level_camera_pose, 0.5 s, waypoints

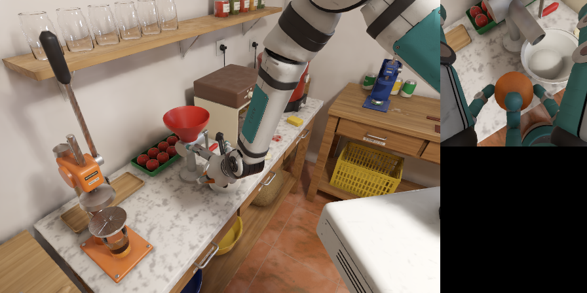R -36 555 614, -38 70 60, 68 65 -34, 105, tips 0 -118 127, 112 -36 129, 26 33 150, 12 -17 93, -38 -14 150. Camera 1607, -1 59 81, 100 1 0
R491639403462570560568565466105t500500500i500500500m500500500r500500500l500500500

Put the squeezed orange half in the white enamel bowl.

R510642426472580553565556449090i500499500m493492498l509505497
